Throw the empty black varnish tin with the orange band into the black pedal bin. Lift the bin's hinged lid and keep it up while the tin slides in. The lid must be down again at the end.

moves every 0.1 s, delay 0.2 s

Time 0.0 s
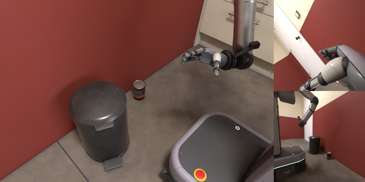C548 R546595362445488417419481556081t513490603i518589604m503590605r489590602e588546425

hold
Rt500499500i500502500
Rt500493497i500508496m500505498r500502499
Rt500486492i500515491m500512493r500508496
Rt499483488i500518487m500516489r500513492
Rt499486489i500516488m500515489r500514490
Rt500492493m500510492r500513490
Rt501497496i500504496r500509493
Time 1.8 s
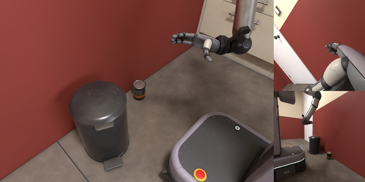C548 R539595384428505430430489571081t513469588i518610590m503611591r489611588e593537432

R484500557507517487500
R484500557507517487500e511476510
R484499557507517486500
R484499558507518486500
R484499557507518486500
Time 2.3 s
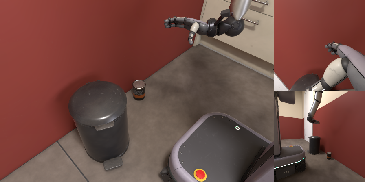C548 R531597412416530455451492587081t513469588i518610590m503611591r489611588e599523439

R484500557507518486500
R484500557507517486500
R483500557507517487500
R483500557507518487500
R483500557507518486500
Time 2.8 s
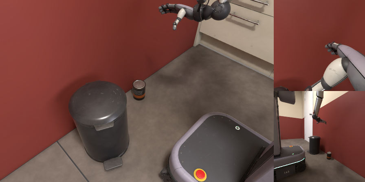C548 R525597436415549479471491595081t513469588i518610590m503611591r489611588e598516441

R483499555507517487500
R485499551506516487500
R488499538505512491500
R493499521503507494500
hold
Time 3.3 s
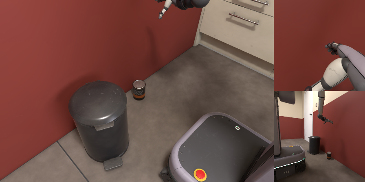C548 R517598461424565505493484599081t513469588i518610590m503611591r489611588e590512439

R500499501
hold
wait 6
R500501499
R500504499e502507501
R500508499
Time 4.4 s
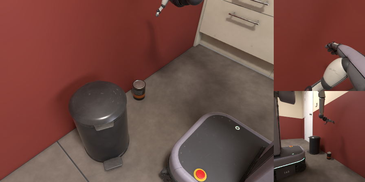C548 R516598465427567509497483598081t513469588i518610590m503611591r489611588e588511438

R500512499e501513501
R499515499e500517500
R500520499e500522500
R500523499e499524500
R500527499e498527500
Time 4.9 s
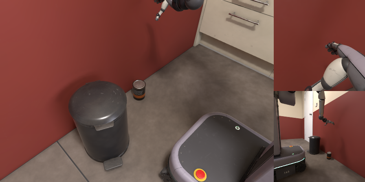C548 R516603464427567509497483598081t513469588i518610590m503611591r489611588e588516438

R499530499e498531499
R500529499e499530500
R500528499e500529500
R500527499e500528500
R500528499e500529500
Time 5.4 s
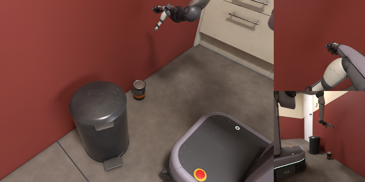C548 R516616464427567509497483598081t513469588i518610590m503611591r489611588e587528438

R500527500e500528500
R500526499e500527500
R500524499e500525500
R500523499e500524500
R500523500e500524500
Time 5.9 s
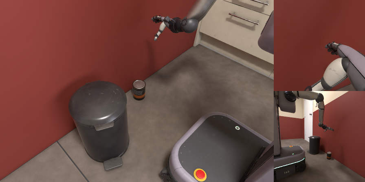C548 R516628464427567509497483598081t513469588i518610590m503611591r489611588e587540438

R500523500e500524500
R500523499e500524500
R500523499e500524500
R500523499e500524500
R500523499e500525500
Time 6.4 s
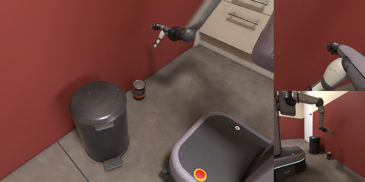C548 R516640464427567509497483598081t513469588i518610590m503611591r489611588e587552438

R500522500e500523500
R500522500e500523500
R500521500e500522500
R500520499e500521500
R500519499e500520500
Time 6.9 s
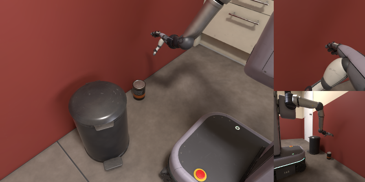C548 R516650464427567509497483598081t513469588i518610590m503611591r489611588e587563438

R500519499e500520500
R500519499e500520500
R500518499e499519500
R500520500e500521500
R499520500e500521500
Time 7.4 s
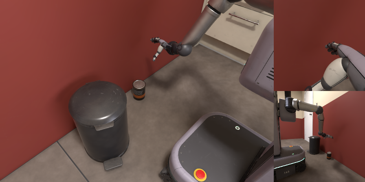C548 R516659464427567509497483598081t513469588i518610590m503611591r489611588e587571438

R500521500e500522500
R500521499e500522500
R500521499e500523500
R500520499e500521500
R500520500e500521500
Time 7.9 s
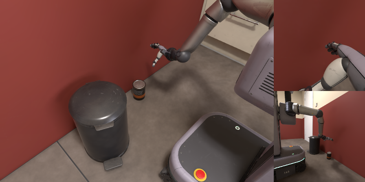C548 R516668464427567509497483598081t513469588i518610590m503611591r489611588e587581438

R500520500e500521500
R500520500e500521500
R500519499e499520500
R500520500e500521500
R500521499e500522500
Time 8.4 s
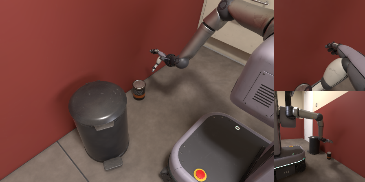C548 R516677464427567509497483598081t513469588i518610590m503611591r489611588e587590438

R500521500e500522500
R500521500e500523500
R500520500e500521500
R500519499e500521500
R500517499e500518501
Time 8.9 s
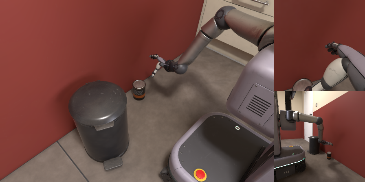C548 R516686464427567509497483598081t513469588i518610590m503611591r489611588e587597438

R500519499e501521501
R500519500e501521501
R500518500e501520501
R499514500e501516501
R500510500
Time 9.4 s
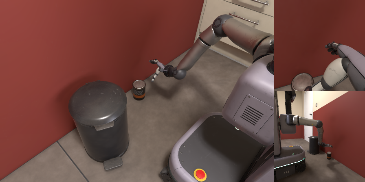C548 R516695464427567509497483598081t513469588i518610590m503611591r489611588e588608438

R500506500
hold
hold
hold
R500500499
